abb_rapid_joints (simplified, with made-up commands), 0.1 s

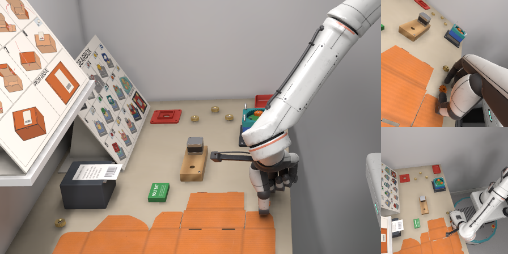R joints -34 17 117 -56 88 119, 454 120 804, 0 -2 -100, -8 -100 2, 16, tips 24 40 155, 24 93 157, 9 61 105, -14 57 94, -30 55 84. Torso joints 405. Base. Camera 423 1433 1677, 13 -89 -44, -99 -11 -9
MoveAbsJ [-34.2,17.3,117.2,-56.1,88.2,118.7], v10, fine, tool0;
g_MoveTo 16.3;
Set_thumb [24.3,39.7,154.9];
Set_index [24.2,93.3,156.8];
Set_middle [9.2,61.2,105.2];
Set_ring [-13.9,57.1,93.6];
Set_little [-29.9,55.1,84.3];
Set_torso [405.3];
Set_base [0.0,0.0,0.0];

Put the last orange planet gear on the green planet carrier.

g_MoveTo 10.2;
Set_thumb [24.3,44.7,154.9];
Set_index [25.2,88.3,156.8];
Set_middle [8.8,61.3,104.8];
Set_ring [-14.0,57.5,93.3];
Set_little [-29.5,55.0,84.2];
